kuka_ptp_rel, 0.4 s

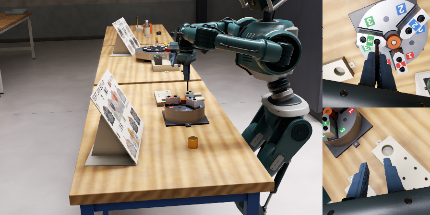R joints 103 91 -101 119 -66 60 -37, 402 -302 199, 31 55 -77, 86 -50 -1, 26. L joints 104 5 -96 94 103 -85 -126, 383 -61 188, 0 0 -100, 55 83 0, 6. Torso joints 372. Base. Camera 672 1836 692, -8 -94 -32, -100 9 -2

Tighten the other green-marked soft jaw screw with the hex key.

R: PTP_REL {A1 -0.11, A2 0.00, A3 -0.11, A4 0.02, A5 -0.08, A6 -0.19, A7 -0.07}
L: PTP_REL {A1 4.25, A2 0.44, A3 -3.03, A4 0.36, A5 4.12, A6 2.79, A7 49.41}
L: GRIP(0.0)
SET_torso({t1 1.2})
